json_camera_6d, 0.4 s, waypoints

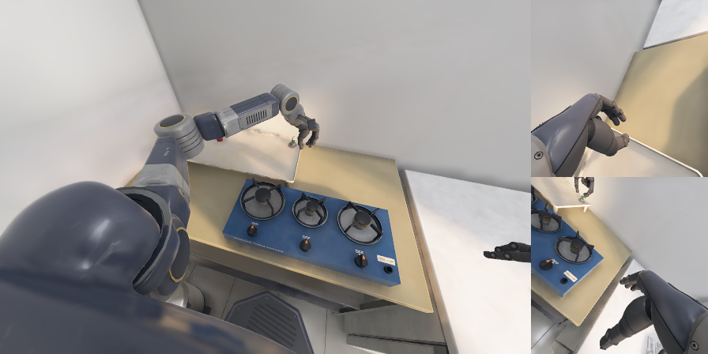R 466 205 330, 0 64 77, 14 -76 64, 96, tips 15 -12 123, 21 106 124, 4 106 125, -13 107 122, -28 104 102. L 158 -126 698, 0 65 76, -85 39 -34, 22, tips 15 -29 124, 24 -65 126, 6 -66 125, -10 -40 66, -22 -39 59. Base. Head 28 50. Camera 610, 0 -64 -77
{"right": {"position": [0.466, 0.205, 0.330], "rotation": [-0.990, -0.104, 0.093, 0.140, -0.759, 0.636], "gripper": 0.096, "thumb": [0.015, -0.012, 0.123], "index": [0.021, 0.106, 0.124], "middle": [0.004, 0.106, 0.125], "ring": [-0.013, 0.107, 0.122], "little": [-0.028, 0.104, 0.102]}, "left": {"position": [0.158, -0.126, 0.698], "rotation": [0.520, 0.654, -0.550, -0.854, 0.395, -0.338], "gripper": 0.022, "thumb": [0.015, -0.029, 0.124], "index": [0.024, -0.065, 0.126], "middle": [0.006, -0.066, 0.125], "ring": [-0.010, -0.040, 0.066], "little": [-0.022, -0.039, 0.059]}, "base": [0.000, 0.000, 0.000], "head": [0.490, 0.873]}

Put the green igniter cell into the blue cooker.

{"right": {"position": [0.466, 0.205, 0.330], "rotation": [-0.990, -0.104, 0.094, 0.139, -0.759, 0.636], "gripper": 0.096, "thumb": [0.015, -0.012, 0.123], "index": [0.021, 0.106, 0.124], "middle": [0.004, 0.106, 0.125], "ring": [-0.013, 0.107, 0.122], "little": [-0.028, 0.104, 0.102]}, "left": {"position": [0.129, -0.202, 0.773], "rotation": [0.691, 0.559, -0.458, -0.723, 0.529, -0.444], "gripper": 0.022, "thumb": [0.015, -0.028, 0.124], "index": [0.024, -0.066, 0.125], "middle": [0.006, -0.066, 0.125], "ring": [-0.010, -0.040, 0.066], "little": [-0.021, -0.039, 0.060]}, "base": [0.000, 0.000, 0.000], "head": [0.487, 0.873]}
